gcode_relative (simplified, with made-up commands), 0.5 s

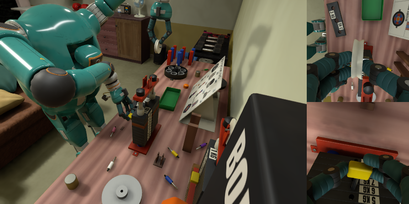R 371 -63 107, 42 -1 -91, -21 97 -10, 22, tips 0 -20 145, 12 15 145, -12 23 147. L 428 135 412, -3 -1 -100, 100 -1 -3, 9, tips 0 12 145, 12 -14 146, -12 -14 146. Base. Camera 675 -569 623, -28 75 -60, 93 37 4

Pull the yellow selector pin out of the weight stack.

T1 G91 G1 X0.0 Y0.0 Z0.0 A0.0 B0.0 C0.0 S9.7
T1 M100 (thumb) 0.0 -5.4 2.2
T1 M100 (index) 0.0 3.4 1.8
T1 M100 (middle) 0.0 3.8 1.6
T2 G91 G1 X-12.4 Y72.0 Z-0.7 A0.0 B0.0 C0.0 S0.0
